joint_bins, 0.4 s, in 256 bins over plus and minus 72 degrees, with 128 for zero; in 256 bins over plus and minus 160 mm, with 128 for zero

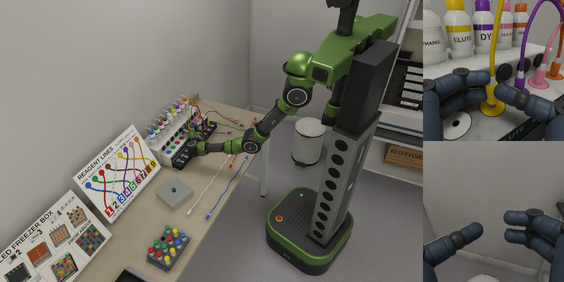R joints 76 -16 106 83 -58 3, 328 -638 931, 53 -84 -6, -84 -54 8, 22, tips 0 -20 130, 12 19 131, -12 19 131. L joints 29 25 53 85 -85 -15, 725 340 904, 96 -29 -5, -30 -95 -10, 3, tips 0 9 124, 12 -11 130, -12 -12 131. Torso joints 617. Base. Camera -507 1256 2121, 56 -49 -67, -71 -70 -7

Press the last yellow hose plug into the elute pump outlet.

127 128 128 128 129 128 45 128 128 128 128 128 128 128 128 128 128 131 118 129 129 121 0 128 128 128 128 128 128 128 128 128 128 128 128 128
